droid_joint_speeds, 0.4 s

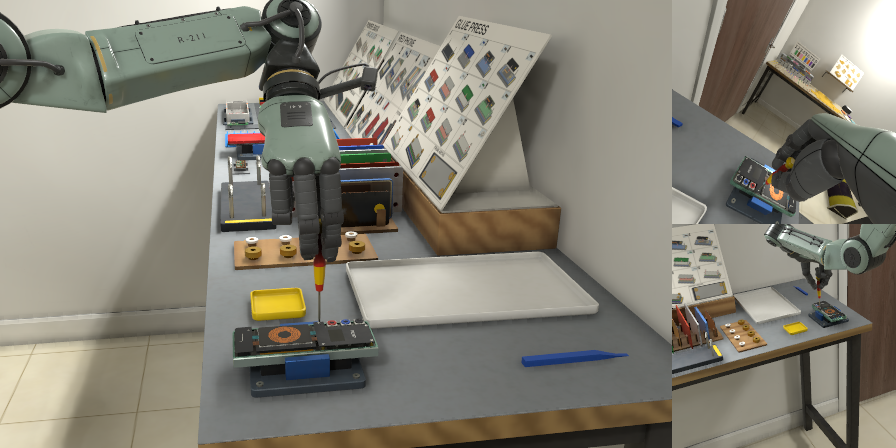R joints 3 27 71 -43 -111 103, 596 -173 138, -3 -12 -99, -44 -89 12, 1, tips 21 45 149, 31 66 150, 8 63 149, -14 50 71. Torso joints 824. Base. Camera 245 -787 425, 49 80 -35, 85 -52 0

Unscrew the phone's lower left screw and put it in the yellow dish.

[-0.02, -0.30, 0.47, -0.07, 0.33, -0.61, 1.00, 0.000, 0.005, -0.002, -0.002, -0.003, -0.001, 0.000, 0.000, 0.000, 0.000, 0.000, -0.003, 0.000, 0.000, 0.000, 0.000]
